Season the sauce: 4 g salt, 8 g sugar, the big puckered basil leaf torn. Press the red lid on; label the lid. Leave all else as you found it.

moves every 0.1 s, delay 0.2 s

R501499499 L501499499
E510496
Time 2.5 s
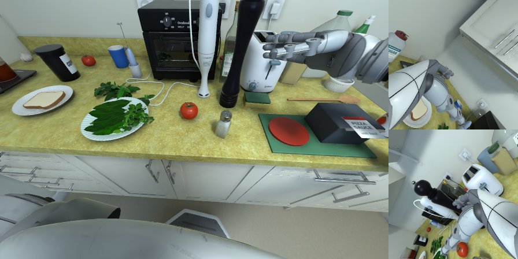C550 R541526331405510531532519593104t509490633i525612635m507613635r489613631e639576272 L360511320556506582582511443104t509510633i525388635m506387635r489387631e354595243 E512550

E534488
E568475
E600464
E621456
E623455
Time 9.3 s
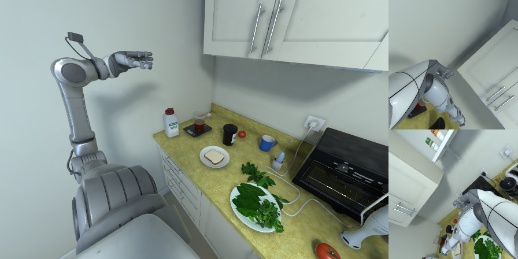C534 R596531273451511587587519546104t509490633i525612635m507613635r489613631e629581163 L456516388597506522522511403104t509510633i525388635m506387635r489387631e399600334 E554534

B475542513
B480534510
B485525507
B492515504
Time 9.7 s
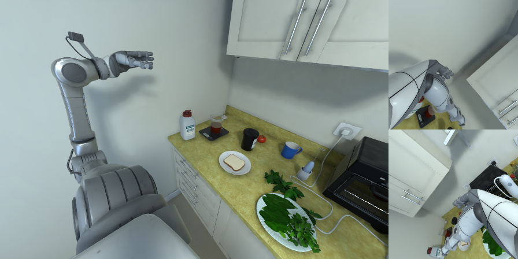C534 R597531273452511587587519546104t509490633i525612635m507613635r489613631e630581162 L457516387597506522522511403104t509510633i525388635m506387635r489387631e400600334 E554534

hold
hold
hold
hold
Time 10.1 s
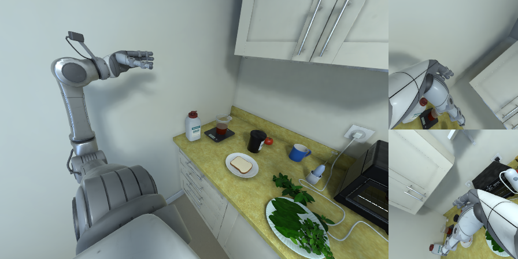C534 R597531273452511587587519546104t509490633i525612635m507613635r489613631e629581162 L457516387597506522522511403104t509510633i525388635m506387635r489387631e399600335 E554534

hold
hold
hold
hold
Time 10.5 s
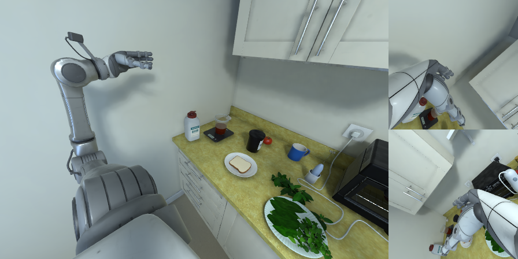C534 R596531273451511587587519546104t509490633i525612635m507613635r489613631e629581163 L456516388597506523522511403104t509510633i525388635m506387635r489387631e399600335 E554534

hold
hold
E499501
E487502
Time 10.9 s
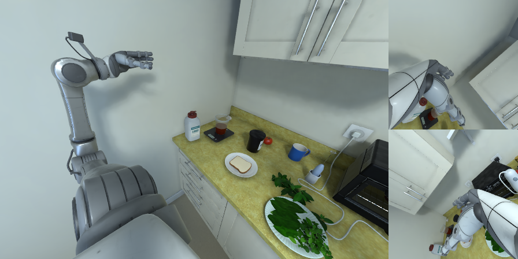C534 R596531273451510587587519546104t509490633i525612635m507613635r489613631e628581163 L456516388597506522522511403104t509510633i525388635m506387635r489387631e398600335 E554534

E461505
E426509
E393514
E369517
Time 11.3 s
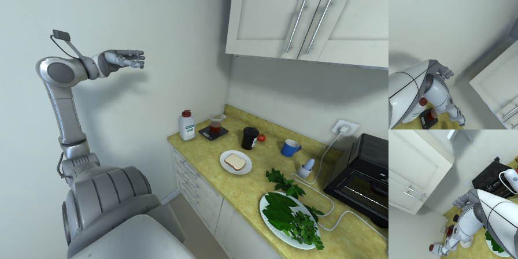C535 R590531285441511580580519556104t509490633i525612635m507613635r489613631e636580180 L437516382594506534533511406104t509510633i525388635m506387635r489387631e387600322 E547535

E359518
E365517
E387514
E421510
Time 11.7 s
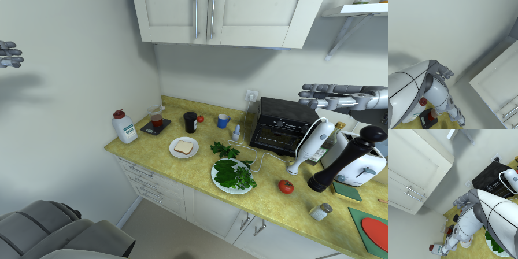C539 R548530326408511538539519590104t509490633i525612635m507613635r489613631e642579260 L367514328562506578577511438104t509510633i525388635m506387635r489387631e355599251 E516539

hold
hold
hold
hold
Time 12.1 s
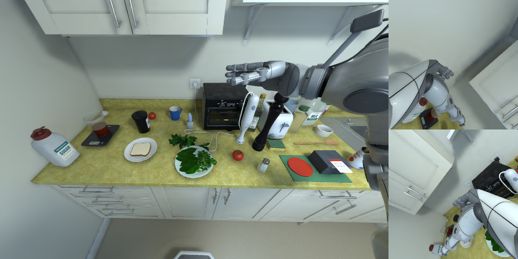C541 R521529336401511512514519597104t509490633i525612635m507613635r489613631e629578297 L346514291540506592591511460104t509510633i525388635m506387635r489387631e354598213 E501541

hold
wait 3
R501500496497499503500
R501501492493497507500e502506495
R501502487487494512500e503511491
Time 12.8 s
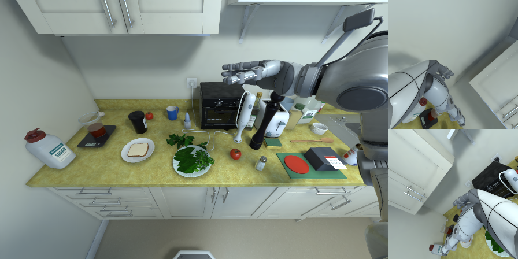C541 R520529336401509511512520597104t509490633i525612635m507613635r489613631e628579299 L345514289538506592591511461104t509510633i525388635m506387635r489387631e355598212 E500541

R502502483481492517500e504514487
R505500480475491522500e505518483
R508497478469490527500e508520478
R513493478463489532500e509523473
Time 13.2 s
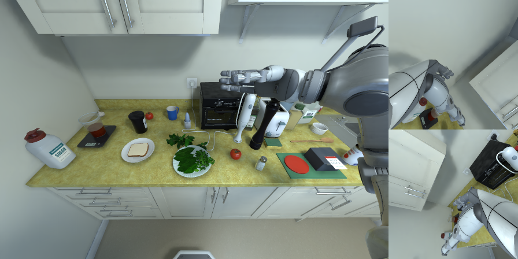C541 R520529330401488501496545589104t509490633i525612635m507613635r489613631e630584294 L345514289538506592591511461104t509510633i525388635m506387635r489387631e355598212 E500541

R520489481457488536500e509526468
R528486487451488540500e508528464
R537485495445488544500e507528460
R547486505440488547500e507528456
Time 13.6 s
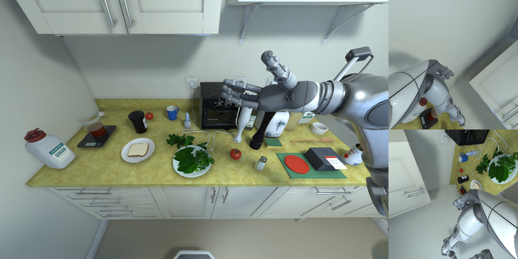C541 R528523323418444508453575547104t509490633i525612635m507613635r489613631e634593281 L345514289538506592591511461104t509510633i525388635m506387635r489387631e355598212 E500541

R556491515436488550500e506526452
R564500526434488553500e505523449
R570514534433489556500e504521446
R575530538432491559500
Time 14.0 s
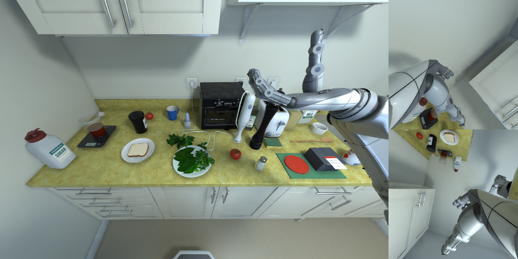C541 R551519331460431560409535479104t509490633i525612635m506613635r489613631e638602262 L345514289538506592591511461104t509510633i525388635m506387635r489387631e355598212 E500541

R576546538433494560500
R575560534435496561500
R571573526438499562500
R565583516441503561500
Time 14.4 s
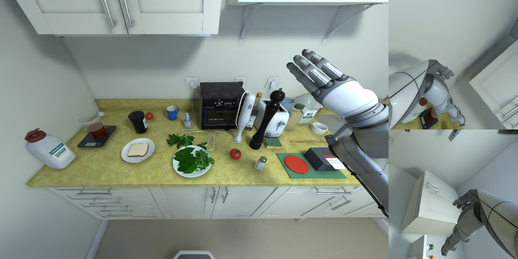C541 R582538348487492599426435485104t509490633i525612635m506613635r489613631e640606239 L345514289538506592591511461104t509510633i525388635m506387635r489387631e354598212 E500541

R557588504445506559500
R549589493449509556500e497494452
R540586484454511551500
R531581477458513546500
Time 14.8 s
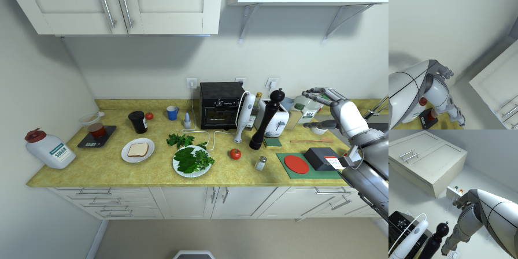C541 R605575351470550581499415553104t509490633i525612635m506613635r489613631e639603218 L345514289538506592591511461104t509510633i525388635m506387635r489387631e354598212 E500541

R525571472463514540500
R518561470467513534500
R513549472473512527500
R508538476479510520500
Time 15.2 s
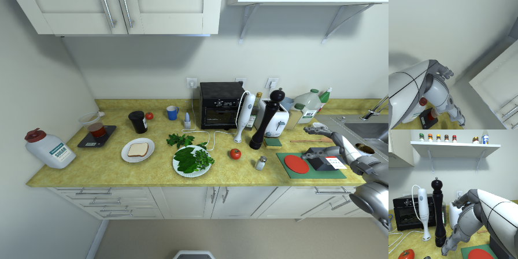C541 R615606339447563557549468581104t509490633i525612635m506613635r489613631e638599203 L345513289538506592591511461104t509510633i525388635m506387635r489387631e354598212 E500541

R505526482485507514500
R503515489491504508500
R502506495496502503500
hold
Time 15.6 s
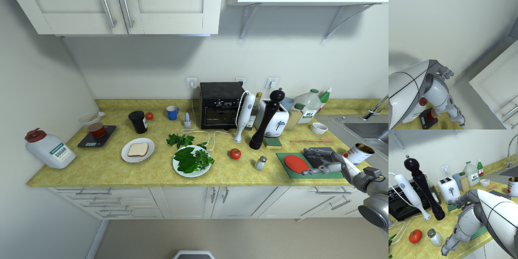C541 R617618331438561549561499579104t509490633i525612635m506613635r489613631e637596198 L345513289538506592591511461104t509510633i525388635m506387635r489387631e354598212 E500541

hold
hold
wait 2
L502499502501501499500
L504499506502502496500
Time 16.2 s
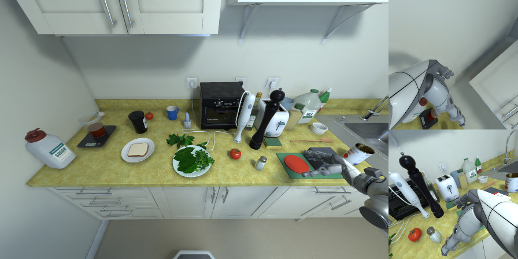C541 R617618331438562549562500578104t509490633i525612635m506613635r489613631e637595198 L345513289538506592591511461104t509510633i525388635m506387635r489387631e354598212 E500541

L506498512503504493500e500501504
L509497517505506491500e500501505
R500500500 L512497522506508488500e499502509
L516497526507510484500e499504511
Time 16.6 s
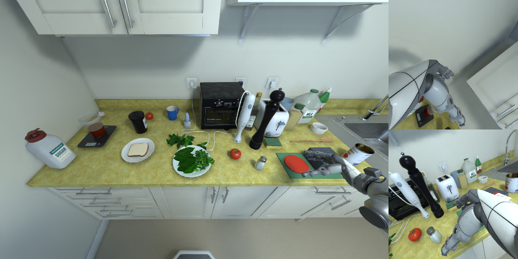C541 R617619331438562549562500579104t509490633i525612635m506613635r489613631e637596198 L348513294543499590590505457104t509510633i525388635m506387635r489387631e354599214 E500541

L519496530508512480500e499504513
L522496533508514477500e500504515
L525496536508516473500e500505517
L529497537508518470500e500505519
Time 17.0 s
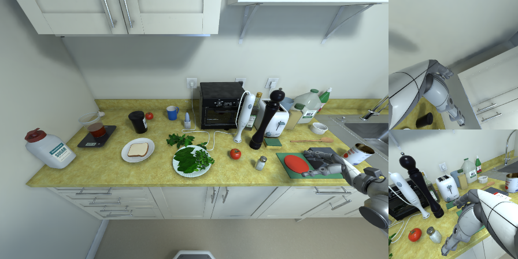C541 R617618331438562549562500578104t509490633i525612635m506613635r489613631e637596198 L356510306554476581581487442104t509510633i525388635m506387635r489387631e354600219 E500541

L531499538507521466500e500506521
L533500539505523462500e500506522
L535501539503525458500e501505524
L537504539501527456500e502505524
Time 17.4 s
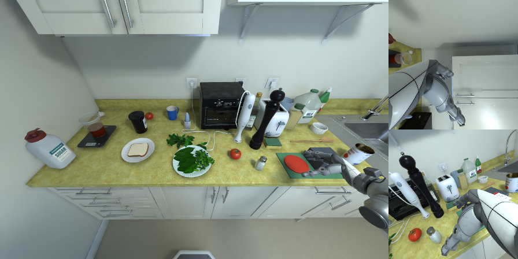C541 R617618331438562549562500578104t509490633i525612635m506613635r489613631e637596198 L368508321555443561548462421104t509510633i525388635m506387635r489387631e354602228 E500541

L538508539499529453500e502505525
L538512539496530450500e503505526
L539516538493532448500e503505527
L541521537490533448500e504504527
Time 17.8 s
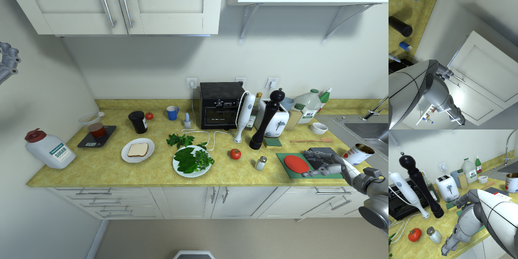C541 R617619331438562549562500578104t509490633i525612635m506613635r489613631e637596198 L380509335532417545492450413104t509510633i525388635m506387635r489387631e354604235 E500541

L542527537487534447500e504503527
L544532536485534446500e505502527
L546536533483534445500e506502527
L548539530482533445500e507502528
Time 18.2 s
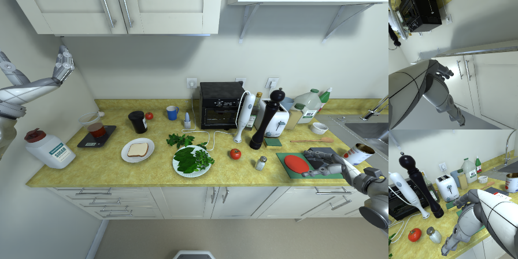C541 R617618331438562549562500578104t509490633i525612635m506613635r489613631e637596197 L397521353483419556419479446104t509510633i525388635m506387635r489387631e357606249 E500541

L549539527481531446500e508502530
L549539524481529447500e509501533
L549539521480526448500e511499535
L549539518480523450500e512498536
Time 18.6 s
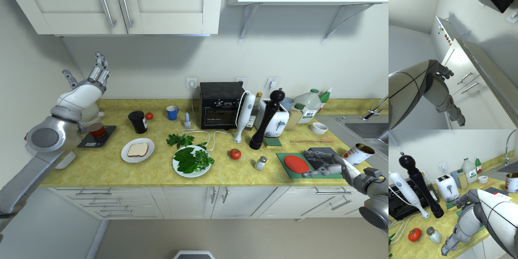C541 R617619331438562549562500578104t509490633i525612635m506613635r489613631e637596197 L416539366465460585411542483104t509510633i525388635m506387635r489387631e360607262 E500541

L548541514479519452500e513496536
L547543511478515456500e513494536
L545545506477512461500e513492535
L542547502477509465500e513491533
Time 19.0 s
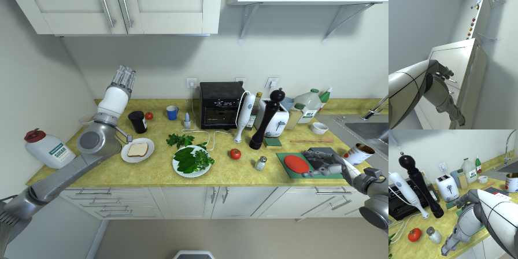C541 R617619331438562549562500578104t509490633i525612635m506613635r489613631e637596197 L437558374480508598453587484104t509510633i525388635m506387635r489387631e366607276 E500541

L537549498477505469500e512490530
L532547494478502473500e513489529
L526545490480499477500e512489526
L521542488482497481500e511489524
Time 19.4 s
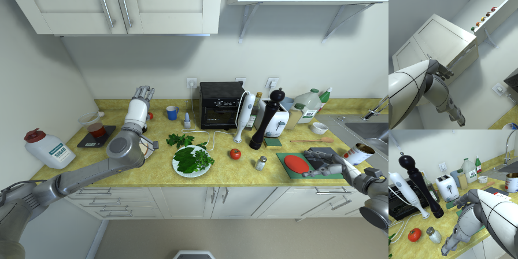C541 R616619331438562549562500578104t509490633i525612635m506613635r489613631e636595197 L454579373500543590492590458104t509510633i525388635m506387635r489387631e371603289 E500541

L516538487484496485500e510488522
L511535486486495489500e509489520
L506530486488494491500e508490517
L503525487490494493500e508491515
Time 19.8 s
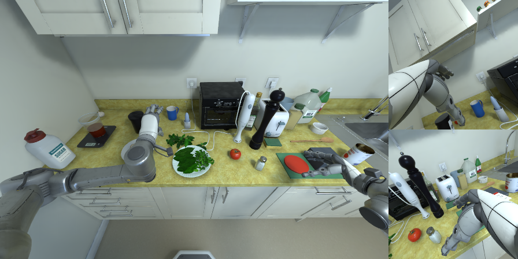C541 R616619331438562549562500578104t509490633i525612635m506613635r489613631e636596197 L461597368508561579515578439104t509510633i525388635m506387635r489387631e375599297 E500541

L501520489492495495500e507492512
L500516491494496497500e505493510
L499511492495497498500e504494507
L498507494497497499500e503496505
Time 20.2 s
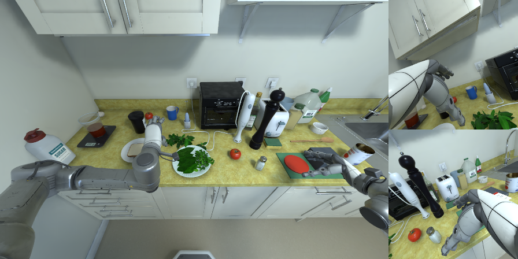C541 R616619331438561549562500579104t509490633i525612635m506613635r489613631e636595197 L463606363508569572526569432104t509510633i525388635m506387635r489387631e378596302 E500541

hold
L499501498
hold
hold
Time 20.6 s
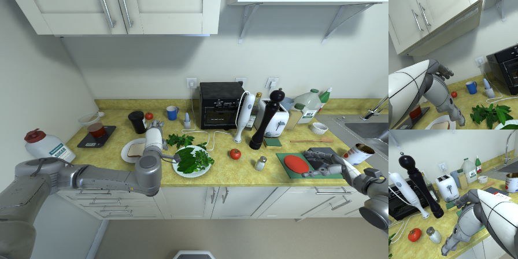C541 R616619331438561549562500579104t509490633i525612635m506613635r489613631e636596197 L462609362506570571528567431104t509510633i525388635m506387635r489387631e379596303 E500541

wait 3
L498499498
L498498498
hold
L498499499
hold
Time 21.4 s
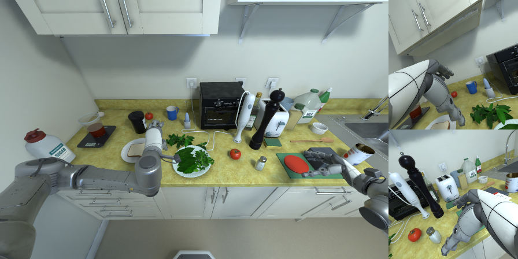C541 R616619331438561549562500579104t509490633i525612635m506613635r489613631e636596197 L462608362506571571528567431104t509510633i525388635m506387635r489387631e379596303 E500541

Rt500501500i500499500m500499500r500499500
R494506504500498500500t501504501i500496501m500495500r500495500
R487515511500496500500t501507500i500493500m500492500r500492500
R481525518500495500500t501509500i500491500m500490500r500490500
R477531523500494500500t501506500i500494500m500499500r500495500
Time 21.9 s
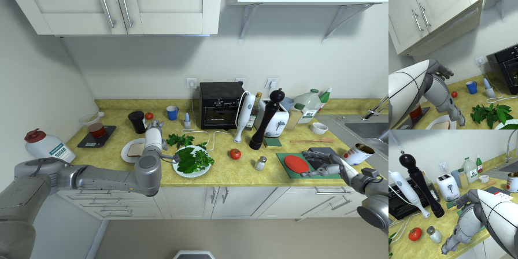C541 R615621332437561548560500580101t509493634i525609636m506610635r489610631e637596198 L462608362506570571528567431104t509510633i525388635m506387635r489387631e379596303 E500541

R475534525500493500500t500514501i500493501m500495500r500495500
R475534525500493499500t500502500i500498500m500498500r500498500
R478531521500494499500t500501500i500498500m500495500r500497500 L499499498
R481525517500495500500t500507500i500497500
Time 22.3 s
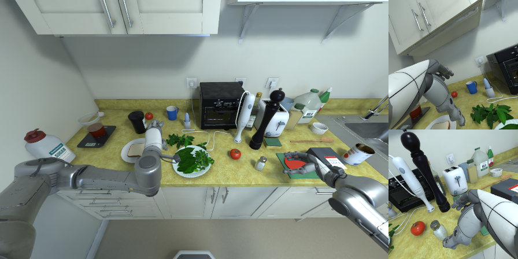C541 R605636343433562541552500585078t511506634i525599636m506602635r489601631e635607211 L462608362506571571528567431104t509510633i525388635m506387635r489387631e379596303 E500541

R488515510500497500500t500499500i500501500m500499500r500499500
Rt500502500i500499500m500499500r500499500
Rt499495499i500501499
R499498498
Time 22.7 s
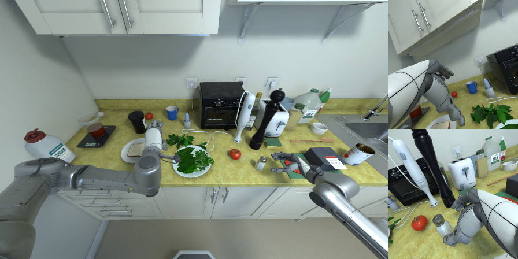C541 R600643348431562537548500588077t511506634i525599636m506600635r489600631e634611218 L462608362506571571528567431104t509510633i525388635m506387635r489387631e379596303 E500541

hold
hold
hold
R498498499
hold
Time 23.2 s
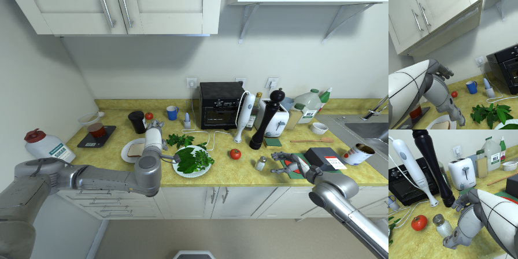C541 R600643348431562537548500588080t511503633i525599635m506599635r489599631e634611218 L462608362506571571528567431104t509510633i525388635m506387635r489387631e379596303 E500541

hold
hold
R495502501t501504500i500495500m500497500r500497500
R490506504t501507500i500493500m500495500r500495500
R485510506i500493500m500495500r500495500
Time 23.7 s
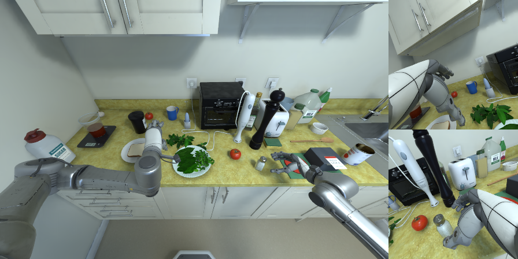C541 R599643348431562537548500588078t511504633i525598635m506599635r489599631e633612218 L462608362506571571528567431104t509510633i525388635m506387635r489387631e379596303 E500541

R483512507t501506500i500494500m500495500r500495500
R481513508t501505501i500494501m500495500r500495500
R482513508t501505501i500494501m500495500r500495500
R484511507t501504500i500495500m500495500r500495500
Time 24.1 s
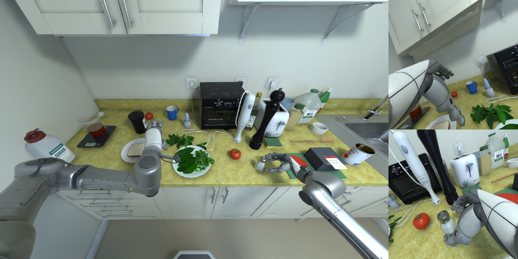C541 R592648351431562537548500588062t512512634i525589635m506592635r489592631e628620221 L462608362506571571528567431104t509510633i525388635m506387635r489387631e379596303 E500541

R487508505t501503500i500495500m500495500r500495500
R493504503t501503500i500494500m500495500r500495500
Rt501504500i500495500m500495500r500495500
Ri500494500m500495500r500495500
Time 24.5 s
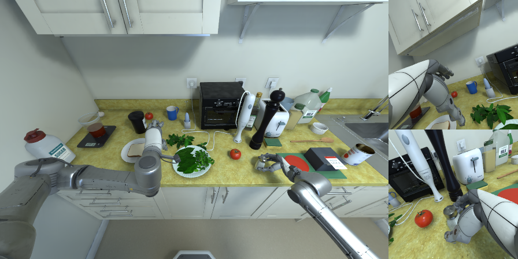C541 R588652354431562537548500588052t513516634i525582636m506586635r489586631e623625224 L462608362506571571528567431104t509510633i525388635m506387635r489387631e379596303 E500541

R499499498t501504500i500494500m500495500r500495500
Rt501504500i500494500m500495500r500495500
Rt501504500i500494500m500495500r500495500
Rt501504500i500494500m500495500r500495500
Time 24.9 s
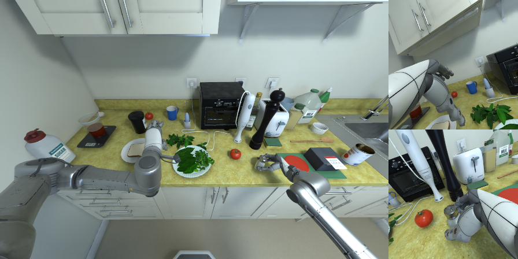C541 R587652354431562537548500588040t514521634i525574636m506579635r489579631e623625224 L462608362506571571528567431104t509510633i525388635m506387635r489387631e379596303 E500541

Rt501504500i500494500m500495500r500495500
Rt501504500i500494500m500495500r500495500
Rt501504500i500494500m500494500r500495500
Rt500499500i500493500m500500499r499500500
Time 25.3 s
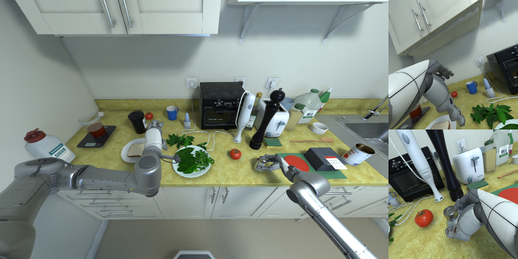C541 R587652354431562537548500588030t514524634i525567636m506574636r489574631e623625224 L462608362506571571528567431104t509510633i525388635m506387635r489387631e379596303 E500541

Rt501508499i500496499m500498499r500499500
Rt502521495i499492496m500496498r500497499
Rt503530491i498488494m500492497r500496499
R500497499t502521494i498490496m500494498
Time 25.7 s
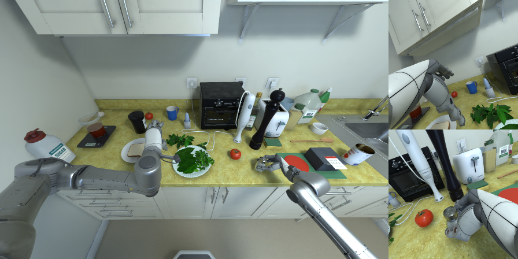C541 R587652354431562537548500588025t515526634i525564636m506572635r489573632e623625224 L462608362506571571528567431104t509510633i525388635m506387635r489387631e379596303 E500541

R500485499t501520495i498489496m500492498r500495499
R499470500t501519495
R496455500t501521494i498488496m500491497
R490449500t501522494r500495498
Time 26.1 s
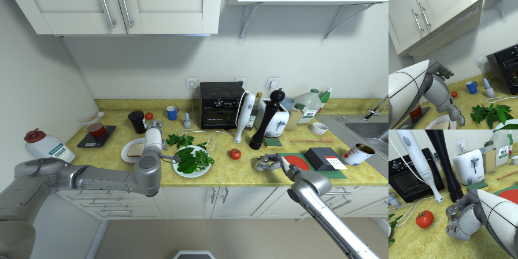C541 R587647354431562537548500588023t515528634i525563635m506572635r488572632e624624225 L462608362506571571528567431104t509510633i525388635m506387635r489387631e379596303 E500541

R477451502t502525492i498487495m500491497r500494498
R464459505t502528491i498485495m500490497
R454468507t502529490i498485494m500490496
R449475508t502530490i498484494m500489496
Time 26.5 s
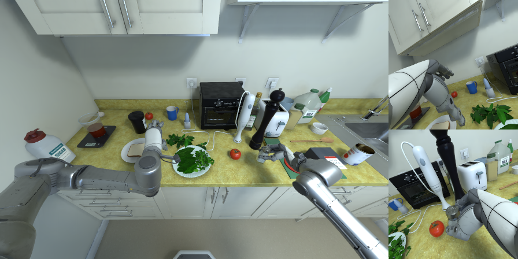C541 R579628355431562538548500588023t515528634i524563635m507572635r488572631e626623231 L462608362506570571528567431104t509510633i525388635m506387635r489387631e379596303 E500541

R447479507500499500500t502530490e479517540
R446479507t502530490e477515543
R446479507t502530490i497486494r501494498e473514544
R447479507t502530490m499489496e469513545
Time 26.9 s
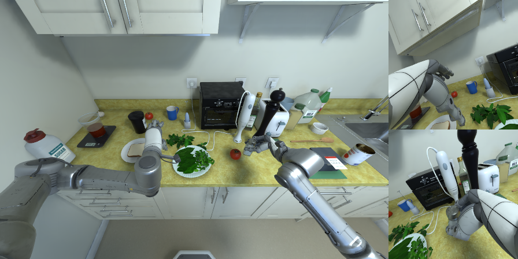C541 R561620358431562537548500588021t515529634i525561635m507571635r488572631e620628242 L462608361506571571528567431104t509510633i525388635m506387635r489387631e379596303 E500541

R447480507t502530490e467510546
R449481507t502529490
R455483506t502529490
R464486505500499500500t501529490
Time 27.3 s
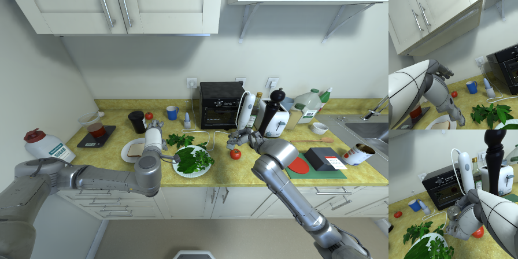C541 R537611362431562537548500588021t515529634i524561635m506571635r488572631e604635265 L462608361506571571528567431104t509510633i525388635m506387635r489387631e379596303 E500541

R480491502t501529490
Rt501529490
R501499498t501529490i499487495
Rt501529490
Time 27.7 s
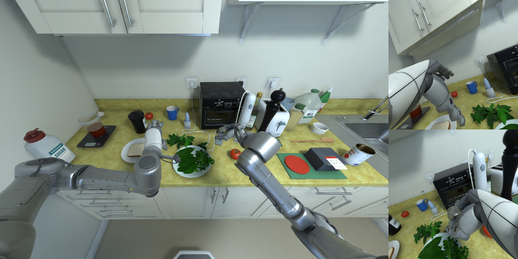C541 R527608364431562537547500588021t515529634i524561635m506571635r488572631e597635273 L462608361506571571528567431104t509510633i525388635m506387635r489387631e379596302 E500541

Rt501529490
Rt501529490i497489496
Rt501529490m500488496
R501499499t501529490
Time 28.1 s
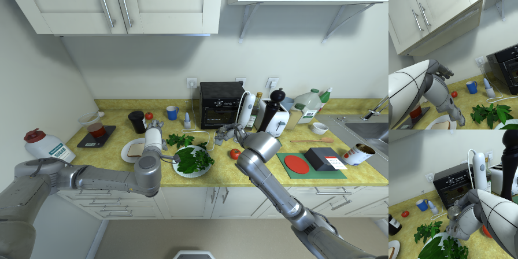C541 R527608364431562537547500588020t515529634i525560635m506571635r488572631e596635273 L462608361506571571528567431104t509510633i525388635m506387635r489387631e379596303 E500541

Rt500529490
Rt500529490i498488495
Rt500529490
Rt500529490
Rt500529490 Le501509495
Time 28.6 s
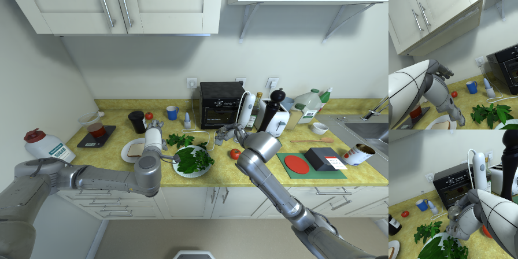C541 R528608364431562537547500588020t515529634i524560635m506571635r488572631e597635273 L462608361506571571528567431104t509510633i525388635m506387635r489387631e379596303 E500541

Rt500529490i498489495 L501499499e504529484
Rt500529490m500488495 Le509545473
Rt500529490 Le514551468
Rt499529490 L500499498e519551466
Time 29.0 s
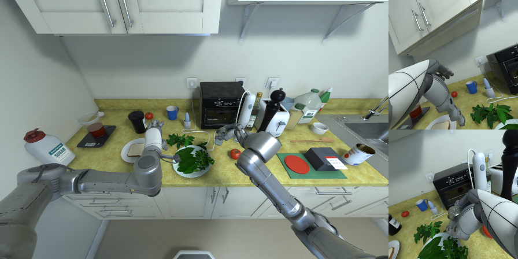C541 R528608364431562537547500588020t515529634i524560635m506571635r488571631e597635273 L462608361506571570528566431104t509510633i525388635m506387635r489387631e381605297 E500541

Rt499529490 Le524550465
Rt499529490 Le530548464
Rt499529490 Le536546463
Rt499529490i499490496 Le542544463
